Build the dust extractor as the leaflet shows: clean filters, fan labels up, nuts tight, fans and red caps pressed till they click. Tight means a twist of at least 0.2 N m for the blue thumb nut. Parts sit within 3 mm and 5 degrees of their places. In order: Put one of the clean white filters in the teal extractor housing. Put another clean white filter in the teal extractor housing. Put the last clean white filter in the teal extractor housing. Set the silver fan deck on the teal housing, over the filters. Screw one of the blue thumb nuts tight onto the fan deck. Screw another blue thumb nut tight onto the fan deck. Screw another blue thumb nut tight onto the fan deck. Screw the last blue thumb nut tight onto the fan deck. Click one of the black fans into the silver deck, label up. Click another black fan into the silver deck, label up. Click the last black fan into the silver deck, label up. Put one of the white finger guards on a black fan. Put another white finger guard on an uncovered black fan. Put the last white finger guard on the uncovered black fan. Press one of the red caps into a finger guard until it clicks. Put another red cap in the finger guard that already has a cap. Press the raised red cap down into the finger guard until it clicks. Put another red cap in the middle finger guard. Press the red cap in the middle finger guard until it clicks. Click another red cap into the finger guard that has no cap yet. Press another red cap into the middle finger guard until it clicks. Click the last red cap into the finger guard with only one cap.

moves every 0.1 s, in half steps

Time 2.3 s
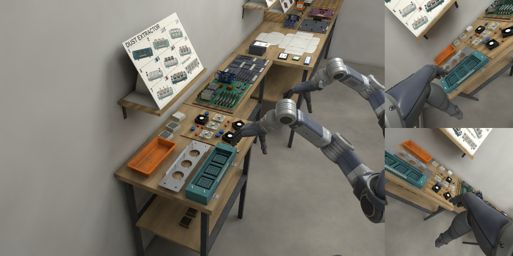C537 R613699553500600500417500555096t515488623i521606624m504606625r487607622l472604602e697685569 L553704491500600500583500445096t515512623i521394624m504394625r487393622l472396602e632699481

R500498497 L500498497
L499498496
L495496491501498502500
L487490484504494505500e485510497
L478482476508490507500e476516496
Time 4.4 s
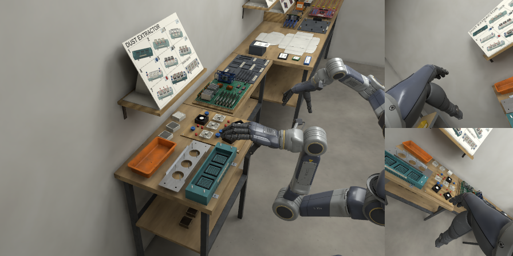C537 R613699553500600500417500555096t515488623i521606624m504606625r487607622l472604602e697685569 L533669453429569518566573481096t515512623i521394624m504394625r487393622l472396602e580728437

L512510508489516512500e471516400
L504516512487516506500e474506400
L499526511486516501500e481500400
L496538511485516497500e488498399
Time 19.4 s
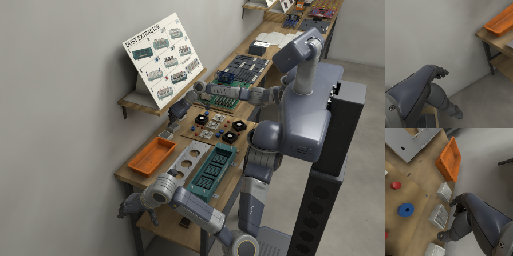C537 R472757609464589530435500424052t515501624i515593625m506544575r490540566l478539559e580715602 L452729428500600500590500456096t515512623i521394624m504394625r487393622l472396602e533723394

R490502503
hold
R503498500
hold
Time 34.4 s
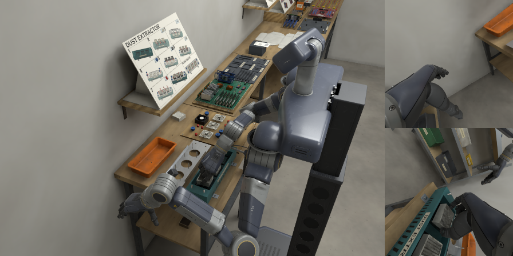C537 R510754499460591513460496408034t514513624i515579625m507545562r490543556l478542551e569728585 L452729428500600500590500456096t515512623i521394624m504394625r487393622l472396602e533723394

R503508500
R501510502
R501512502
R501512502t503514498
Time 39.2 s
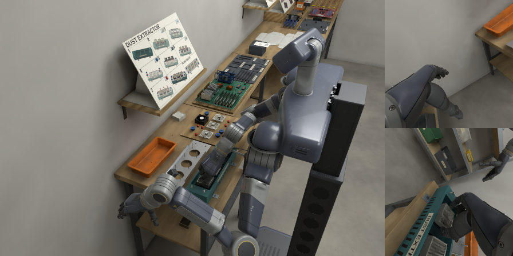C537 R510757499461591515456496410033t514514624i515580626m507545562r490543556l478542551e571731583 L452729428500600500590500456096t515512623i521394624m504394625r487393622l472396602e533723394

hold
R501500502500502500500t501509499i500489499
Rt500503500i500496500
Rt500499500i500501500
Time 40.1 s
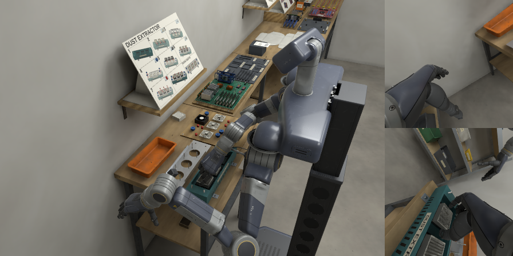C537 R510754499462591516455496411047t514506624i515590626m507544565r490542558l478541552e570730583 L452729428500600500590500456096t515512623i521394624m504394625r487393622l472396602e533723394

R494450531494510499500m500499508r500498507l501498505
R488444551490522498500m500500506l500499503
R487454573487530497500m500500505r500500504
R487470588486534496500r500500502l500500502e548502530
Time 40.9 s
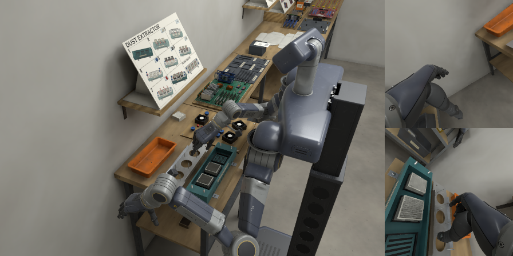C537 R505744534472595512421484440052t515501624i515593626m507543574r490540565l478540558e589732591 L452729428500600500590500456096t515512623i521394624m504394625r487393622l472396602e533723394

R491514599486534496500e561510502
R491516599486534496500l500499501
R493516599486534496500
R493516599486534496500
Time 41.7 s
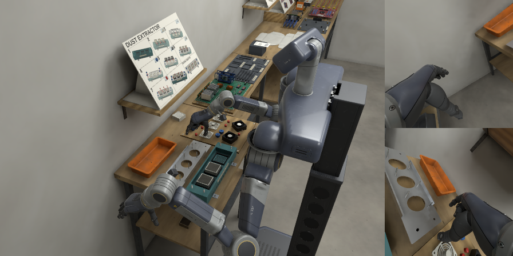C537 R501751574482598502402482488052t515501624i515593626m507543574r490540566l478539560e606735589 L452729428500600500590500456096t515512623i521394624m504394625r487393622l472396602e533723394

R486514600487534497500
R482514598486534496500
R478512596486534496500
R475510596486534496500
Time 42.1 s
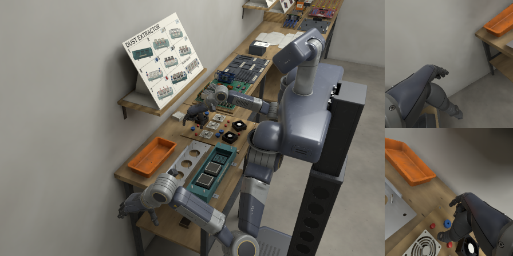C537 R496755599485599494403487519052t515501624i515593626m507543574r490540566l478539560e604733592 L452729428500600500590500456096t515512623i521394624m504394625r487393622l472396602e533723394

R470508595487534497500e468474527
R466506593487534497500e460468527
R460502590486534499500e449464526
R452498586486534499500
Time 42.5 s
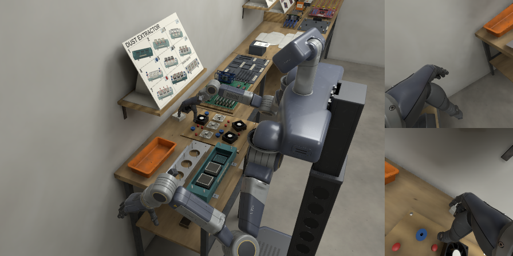C537 R487756619486598487411493545052t515501624i515593626m507543574r490540566l478539560e595726598 L452729428500600500590500456096t515512623i521394624m504394625r487393622l472396602e533723394

R450496580487534497500
R453498572489530496500
R466500556493522498500
R478500539496516498500
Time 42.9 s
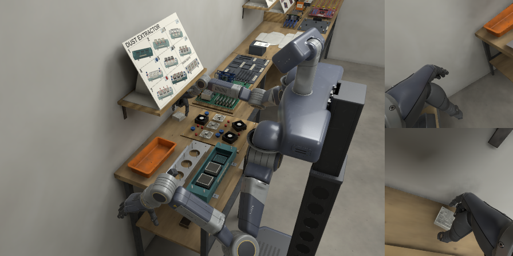C537 R478757633485597482421500562052t515501624i515593626m507543574r490540566l478539560e581718601 L452729428500600500590500456096t515512623i521394624m504394625r487393622l472396602e533723394

R490500519
R498498504501502502500
hold
R503500500
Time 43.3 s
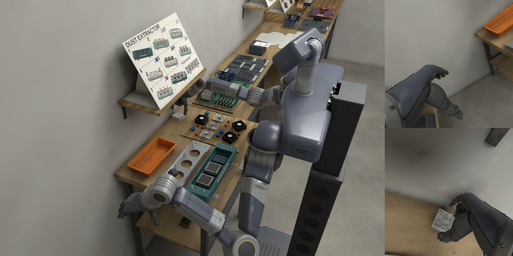C537 R477756635484597482423500564052t515501624i515593626m507543574r490540566l478539560e579716601 L452729428500600500590500456096t515512623i521394624m504394625r487393622l472396602e533723394

Rt500505500i500498500
R503506500t500506500i500497500
R504512499t500506500i500497500
R504518499t500505500i500497500
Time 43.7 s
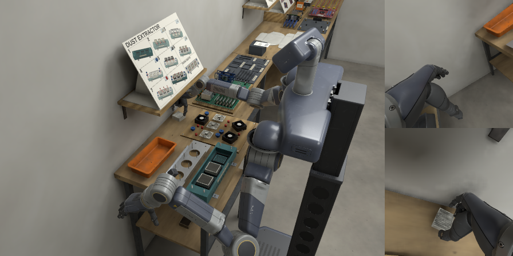C537 R477758635485597482423500564045t515507624i515590626m507543574r490540566l478539560e579717600 L452729428500600500590500456096t515512623i521394624m504394625r487393622l472396602e533723394

R503520500t500505500i500497500
R503520500t500505500i500497500
R503518500t500504500i500497500
R502514499t500504500i500497500
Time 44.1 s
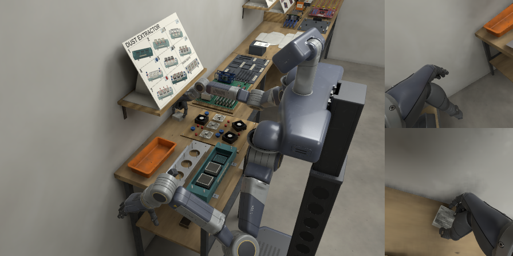C537 R477763635485597482423500564038t515511624i515587626m507543574r490540566l478539560e579718599 L452729428500600500590500456096t515512623i521394624m504394625r487393622l472396602e533723394

R502508499t500503500i500496500
Rt500503500
Rt500503500i500496500
Rt500503500i500501500
Rt500501500i500498500
Rt501506499i501493499m500500498r500500498l501501498
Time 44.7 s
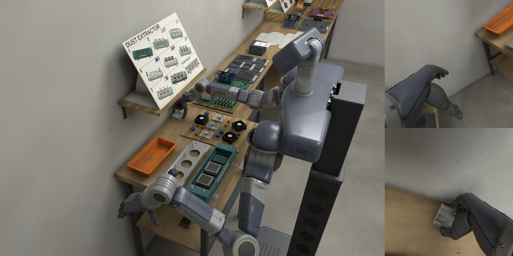C537 R477764635485597482423500564034t515515624i515584626m507543574r490540566l478539560e579719599 L452729428500600500590500456096t515512623i521394624m504394625r487393622l472396602e533723394

Rt501511499i501487499m500500497r500500497
Rm500500497l501501497
Rt501514498i501487499m500500497r500500497
Rm500500497r500500497l501500498
Ri501487499m500500497l500500498
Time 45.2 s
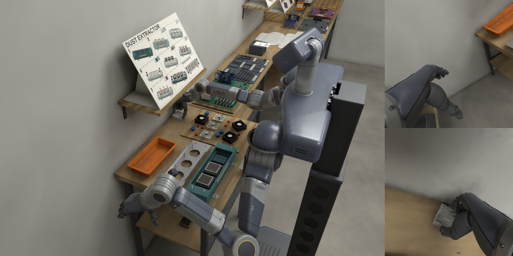C537 R477764635485597482423500564032t515516624i515582625m507543569r490540562l479540556e579719599 L452729428500600500590500456096t515512623i521394624m504394625r487393622l472396602e533723394

Rt500513498m500500497r500500497l500500498
R502498499
Rm500500497r500501497l500501498
hold
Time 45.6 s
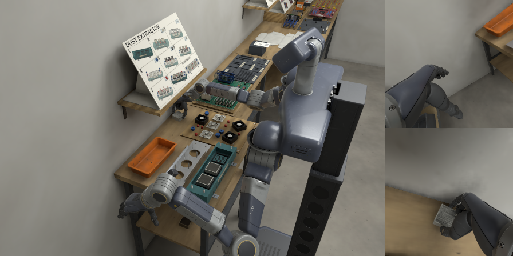C537 R477764635485597482423500564032t515516624i515582625m507543566r490540559l479540554e579719599 L452729428500600500590500456096t515512623i521394624m504394625r487393622l472396602e533723394

hold
R503484495m500501498r500501498l500501498
R510472487e510494510
R522468467
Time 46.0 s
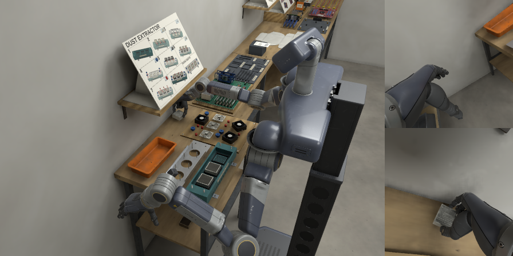C537 R478760633484597482423499564032t515516624i515582625m507544563r490542557l478542551e580718600 L452729428500600500590500456096t515512623i521394624m504394625r487393622l472396602e533723394

R534472444t501513498m500501499r500501499
R542478432499490498500
R545480429499478498500
R542482434497468500500
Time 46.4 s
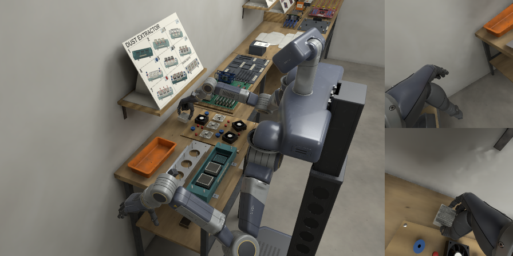C537 R487755618487597480417500555032t515516624i515582625m507545563r490542556l478542551e590724598 L452729428500600500590500456096t515512623i521394624m504394625r487393622l472396602e533723394

R538484440497464500500e533510499
R537486441500464500500e531506500
R538486440500462500500
R540484441500462500500
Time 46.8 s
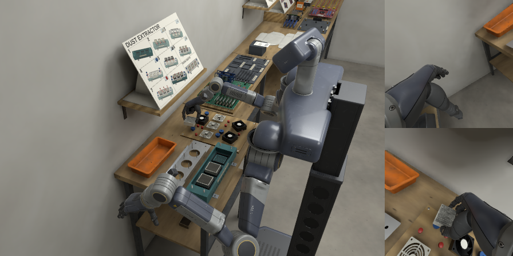C537 R495752605492597478405499530032t515516624i515582625m507545563r490542556l478542551e597727598 L452729428500600500590500456096t515512623i521394624m504394625r487393622l472396602e533723394

R538484443499464498500
R538484443497464500500
R538484443497462500500
R537484441500462500500
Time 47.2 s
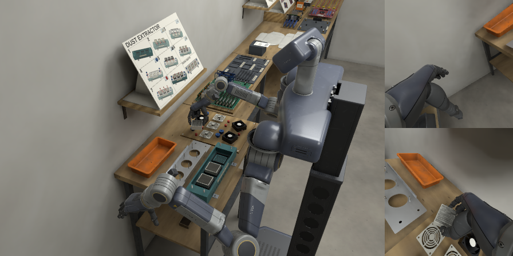C537 R504749592499597476400500503032t515516624i515582625m507545563r490542556l478542551e601728596 L452729428500600500590500456096t515512623i521394624m504394625r487393622l472396602e533723394

R537484441500464500500e513498503
R540486441499464498500e511496504
R538486443499464498500e505498503
R537486441500464500500e503500500
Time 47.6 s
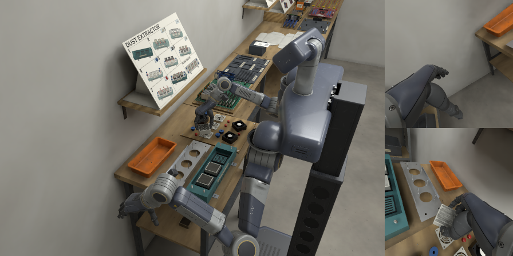C537 R512746579505597477403500475032t515516624i515582625m507545563r490543556l478542551e604728596 L452729428500600500590500456096t515512623i521394624m504394625r487393622l472396602e533723394

R537486441500464500500e501498502
R537486441497464500500
R536488439497464500500
R534490438500464500500
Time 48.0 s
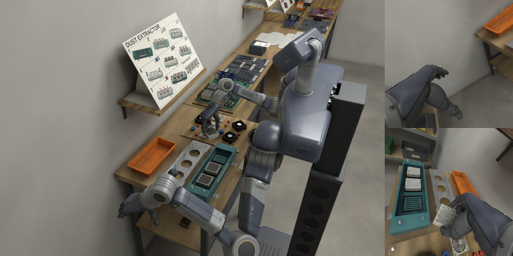C537 R520743565511597479413499450032t515516624i515582625m507545563r490543556l478542551e604729596 L452729428500600500590500456096t515512623i521394624m504394625r487393622l472396602e533723394

R534492438500464500500
R534494438500464500500
R533496436500464500500
R529502435499464498500e478496502
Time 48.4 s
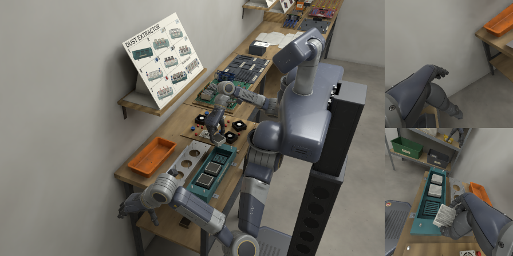C537 R527742551517597483431499428032t515516624i515582625m507545563r490543556l478542551e601729596 L452729428500600500590500456096t515512623i521394624m504394625r487393622l472396602e533723394

R522510435499464498500e474498500
R513526440500464500500e469504494
R502538446498466501500e468506490
R499538462498476501500t502513499
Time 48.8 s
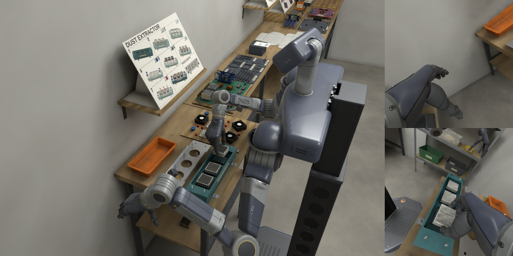C537 R529748539521597488452499412032t515516624i515582625m507545563r490543556l478542551e595729595 L452729428500600500590500456096t515512623i521394624m504394625r487393622l472396602e533723394

R499532477500486500500
R501518489
hold
R501500502
R501500502
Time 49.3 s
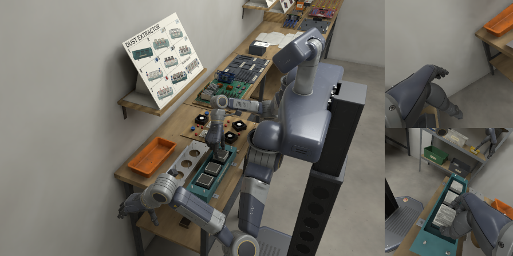C537 R529752537521597489455500411033t516516625i515582625m507545563r490543556l478542551e594730593 L452729428500600500590500456096t515512623i521394624m504394625r487393622l472396602e533723394

hold
hold
R501500502
R501502504500498500500
R501506504500496500500
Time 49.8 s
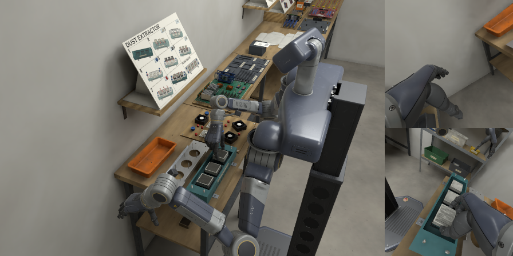C537 R529752537521597489456500410033t516516625i515582625m507545563r490543556l478542551e593730593 L452729428500600500590500456096t515512623i521394624m504394625r487393622l472396602e533723394

R501508502
R503508500
R501508502
R501508502
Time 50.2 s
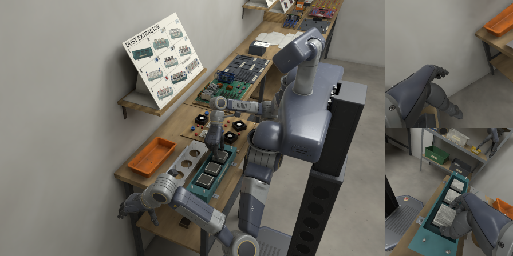C537 R528754538522597489457500410033t516516625i515582625m507545563r490543556l478542551e594731593 L452729428500600500590500456096t515512623i521394624m504394625r487393622l472396602e533723394

R503508500
R503508500
R503508500
hold
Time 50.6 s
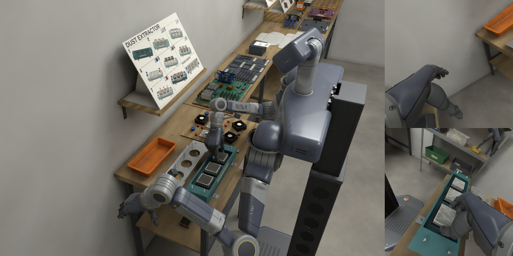C537 R529756538522597489457500410033t516516625i515582625m507545563r490543556l478542551e594732592 L452729428500600500590500456096t515512623i521394624m504394625r487393622l472396602e533723394

hold
hold
Rt500513498i501486499
hold
R501502502
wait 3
Li499500500m500507500r500502500
Li497500500m500533494r500520501l501508504
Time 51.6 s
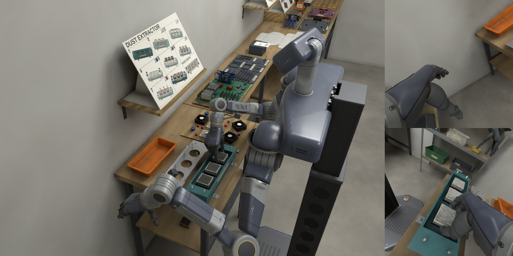C537 R528756538522597489457500410032t516516625i515582626m507545563r490542556l478542551e594732592 L452729428500600500590500456096t515512623i521394624m504395625r488394622l472396602e533723394

Li495500500m501555473r501552487l503537506
Li495500500m502551457r502562457l507561486
Lm502528461r502542447l506554460
Lr502514461l505527456
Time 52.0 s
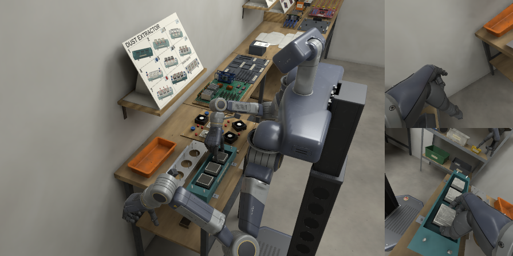C537 R528756538522597489457500410032t516516625i515582626m507545563r490543556l478542551e594732592 L452729428500600500590500456072t515512623i515395624m506455585r489459583l478457590e533723394

Lm501503491r501502487l501504474
Lm500501494r500500498l500500491
Lm500500496r500500498
Lr500499497l500500498
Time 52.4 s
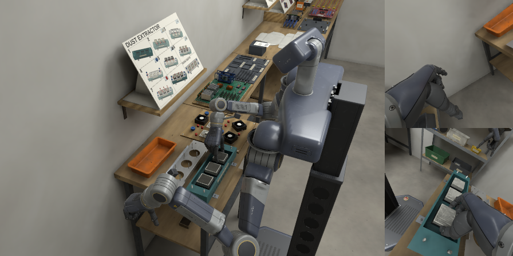C537 R528756538522597489457500410032t516516625i515582626m507545563r490542556l478542551e594732592 L452729428500600500590500456072t515512623i515395624m506457575r490460568l479462563e533723394

Lr500500498l500500498
Rt499510498i501489499 Lr500500498
Rt499503500i500496500 Lr500500499l500500498
Rt500499500i500501500
Rt500498500i500502500
Rt500497500i500503500 Ll500499499
R503498500
R503494500
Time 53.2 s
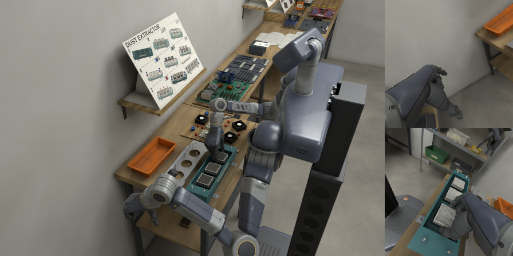C537 R528757538522597489457500410037t516513624i515585626m507545563r490543556l478542551e595732592 L452729428500600500590500456072t515512623i515395624m506457575r490460566l478461560e533723394

R503486500t500497500i500499500m500499505r500498503l500500502
R503476500i500498500m500499506r500498506l500499503
R503466500m500500506r500498506l501497504
R503464500t499499500m500500506r500500503l501498505
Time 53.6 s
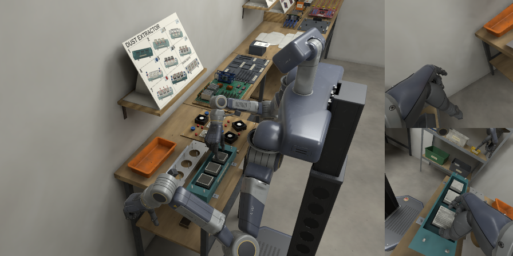C537 R528753538522597489457500410039t516510625i515584626m507544568r490540560l478541553e593730593 L452729428500600500590500456072t515512623i515395624m506457575r490460566l478461559e533723394

R502478499m500499505r500500502l500500503
R503492500m500499504r500500502l500500503
hold
Rr500500502
Rr500500502l501500501
